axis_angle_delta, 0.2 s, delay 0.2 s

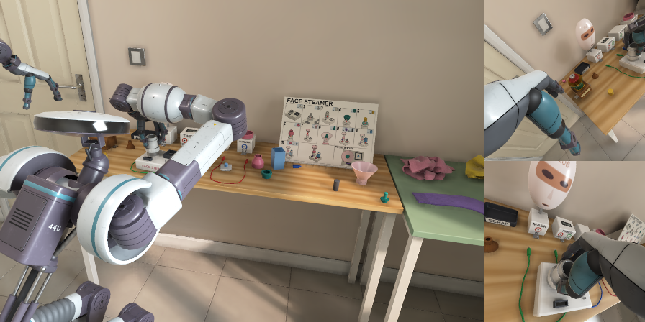R 650 167 107, 0 0 -100, 96 -27 0, 37, tips 21 28 153, 34 85 155, 8 85 154. L 446 556 275, 0 0 -100, -100 0 0, 119, tips 21 14 152, 30 -130 154, 6 -130 154. Base. Camera -417 -834 722, 79 41 -44, 47 -88 3

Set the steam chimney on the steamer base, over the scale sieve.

right position: 0.0 0.1 -0.2; rotation: 0.13 0.03 0.99 0.5; gripper: 3.9; thumb: 0.0 -0.1 0.0; index: 0.0 0.1 0.0; middle: 0.0 0.1 0.0
left position: 0.0 0.0 0.0
base: 0.0 0.0 0.0
